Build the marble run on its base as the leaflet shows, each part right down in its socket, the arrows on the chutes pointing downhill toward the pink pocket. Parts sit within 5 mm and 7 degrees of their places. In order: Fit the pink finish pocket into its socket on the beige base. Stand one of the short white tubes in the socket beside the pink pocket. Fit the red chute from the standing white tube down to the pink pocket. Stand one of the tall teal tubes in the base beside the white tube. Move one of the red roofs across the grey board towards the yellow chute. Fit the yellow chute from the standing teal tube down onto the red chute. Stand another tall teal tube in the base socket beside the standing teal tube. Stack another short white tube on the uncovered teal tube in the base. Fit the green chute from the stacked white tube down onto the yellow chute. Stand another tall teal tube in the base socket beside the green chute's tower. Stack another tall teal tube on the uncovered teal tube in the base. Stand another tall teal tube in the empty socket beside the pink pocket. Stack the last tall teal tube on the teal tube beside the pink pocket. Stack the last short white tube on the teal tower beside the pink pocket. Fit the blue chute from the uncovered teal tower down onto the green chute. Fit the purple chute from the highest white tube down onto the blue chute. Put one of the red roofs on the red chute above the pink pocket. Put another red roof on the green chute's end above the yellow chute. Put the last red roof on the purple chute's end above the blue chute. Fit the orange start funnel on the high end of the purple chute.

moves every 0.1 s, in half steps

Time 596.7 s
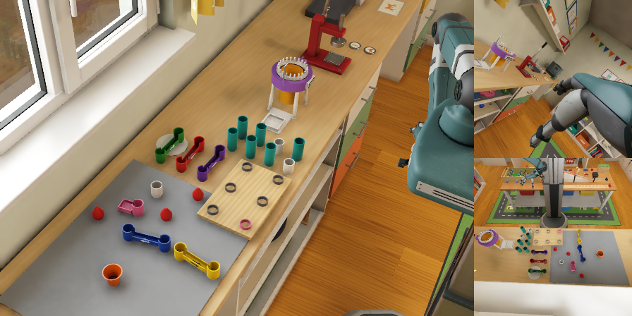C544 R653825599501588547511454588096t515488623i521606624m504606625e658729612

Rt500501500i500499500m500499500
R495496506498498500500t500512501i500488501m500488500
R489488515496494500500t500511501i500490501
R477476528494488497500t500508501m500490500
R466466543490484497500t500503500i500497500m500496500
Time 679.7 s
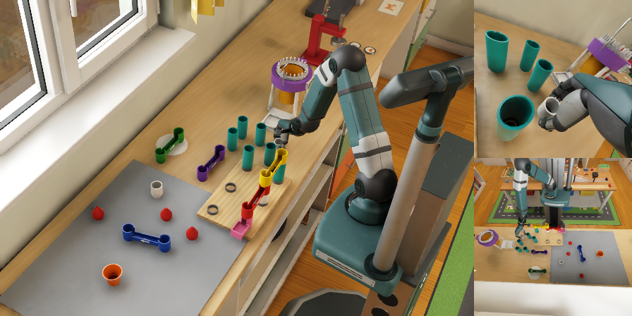C544 R559885663481598497483500599039t515518624i521572625m504571626e591753605

Rt500504500i500495500m500494500
R500500500t500504500i500495500m500494500
Rt500500499i500495500m500499500
Rt500507499i500496499m500498499
Rt501516497i500493498m500496498
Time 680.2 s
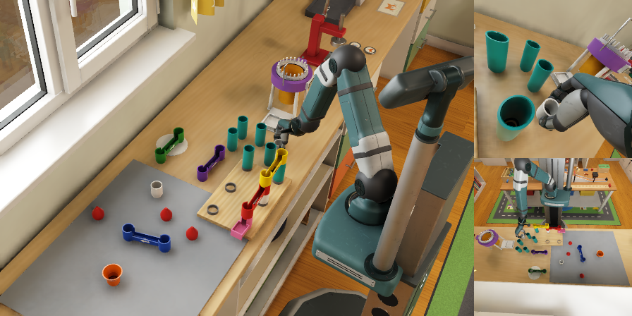C544 R559885663481598497483500599033t515519624i521567626m504567626e591753605

R500498500t502523495i500489496m500493497
R500486500t502521495
R500470500t501521495i499487496m500492497
R500448500
R498428498
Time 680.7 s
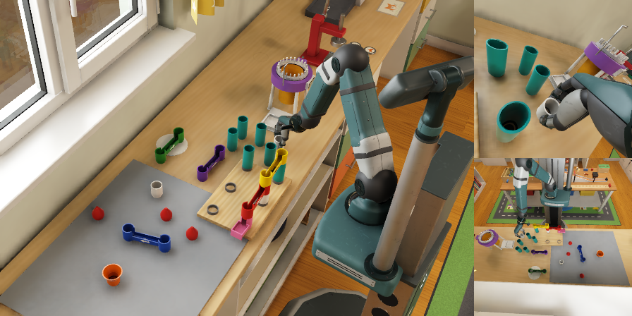C544 R559879663481598497483500599030t515522624i521567625m504566625e593749601

R487410487500496500500
R474404476500494500500
R455412460498490502500
R441426446496486502500
R428446435498482502500
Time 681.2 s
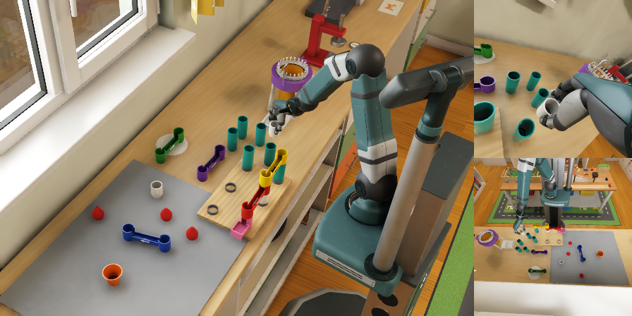C544 R551857655481598495476501597030t515522624i520567625m503566625e598737583

R422462431498480502500
R424478433496480502500
R431488440496484502500
R446494453498488502500
R463498467498492502500
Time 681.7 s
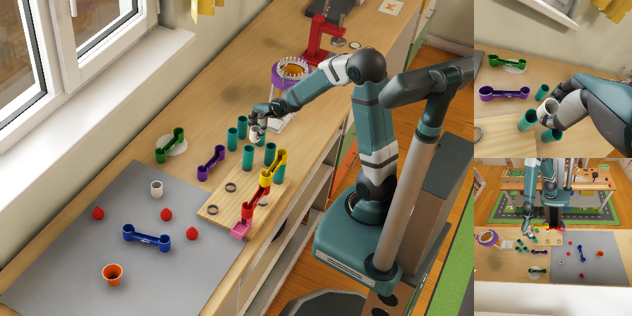C544 R534851640481598490462502592030t515522624i520567625m503566625e596734574

R478500480500494502500
R489500491
R494500495
R496500498498500500500
hold
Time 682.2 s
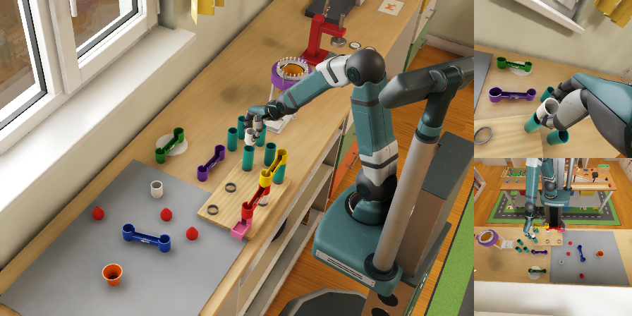C544 R531851637480597489459502591030t515522624i520567625m503566625e595735574

R500500500
hold
hold
R500514502
R500528504500498500500
R500532504
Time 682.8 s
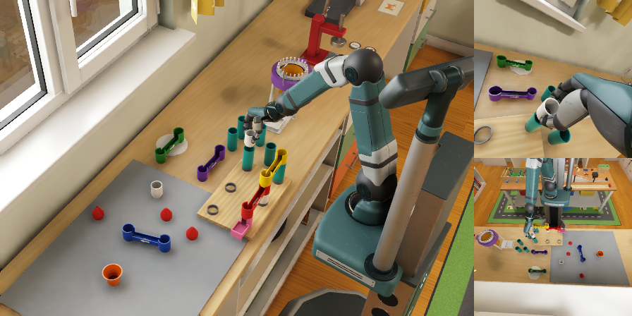C544 R531854637481597489459502591030t515522624i520567625m503566625e594735575

R500528502
R502522500500500500500
R500518500
R500518500
R500516500
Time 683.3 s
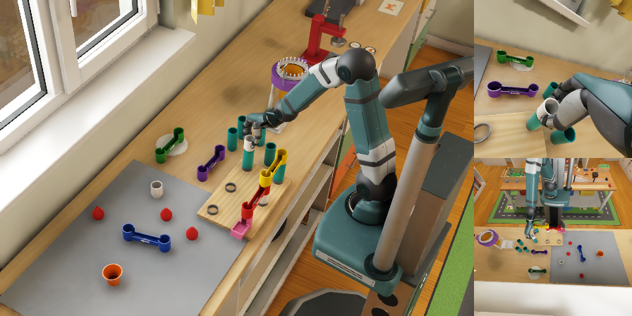C544 R531860638481598489459502591030t515522624i520567625m503566625e590738579

R500510500
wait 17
R502502500t500512498i500493499m501496499
R502500500t500501500i500499500m500499500
Rt500498500i500502500m500502500
R500498498t500496500i500504500m500504500
R500486498t500492500i500510500m500512500
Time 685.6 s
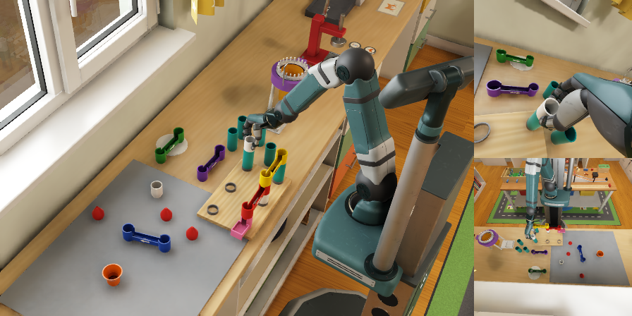C544 R531860638481598489459502591034t515519624i521569625m504568625e590738579

R498472500500498500500t500480500i500523500m500522500
R492460501502492496500t500482500i500521500m500522500
R482456500503486492500t500488500
R470464503505478488500
R459476508507472485500
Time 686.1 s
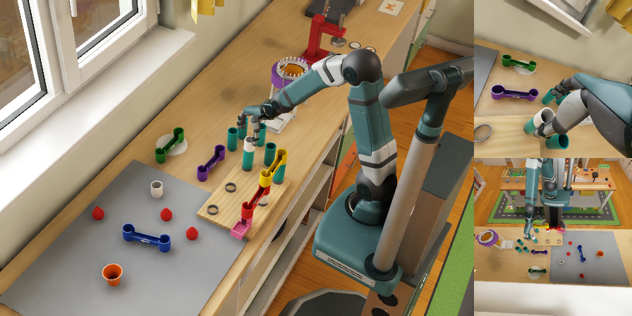C544 R528851638487599490451503587077t515500625i521593625m504592626e593736575

R451488514508468483500
R444494517508468483500
R440498523507470485500
R435502528507470485500
R429506534507468485500
